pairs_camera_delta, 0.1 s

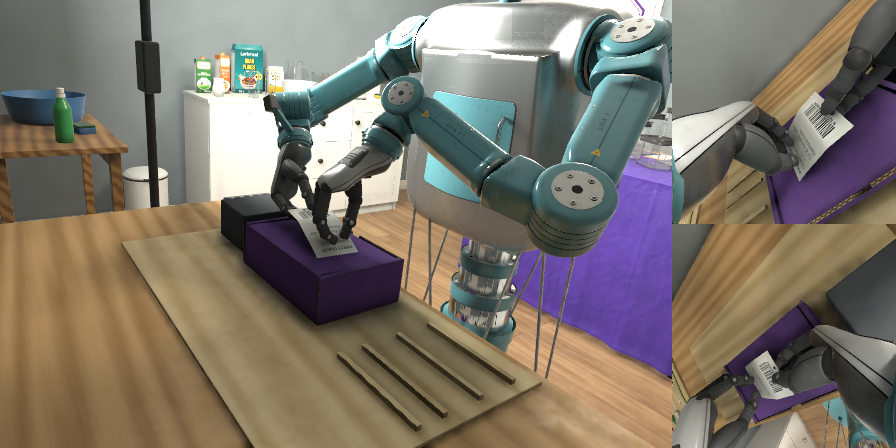R -46 -29 830, 52 56 -65, -52 81 27, 0, tips 15 42 124, 24 58 125, 7 51 125. L 1 13 768, -7 94 33, 81 -14 57, 13, tips 15 -33 125, 21 -60 125, 4 -60 125. Base. Camera 383, 8 -94 -34

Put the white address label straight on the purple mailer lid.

R: position x=+1 y=+1 z=-1 grip=+1 thumb thumb_x=-1 thumb_y=+5 thumb_z=-2 index index_x=+0 index_y=-2 index_z=+0 middle middle_x=+0 middle_y=-4 middle_z=-2 | L: position x=-1 y=+13 z=+5 rotation rx=+0.1 ry=+0.1 rz=+0.2 thumb thumb_x=+0 thumb_y=+0 thumb_z=+0 index index_x=+0 index_y=+0 index_z=+0 middle middle_x=+0 middle_y=+0 middle_z=+0
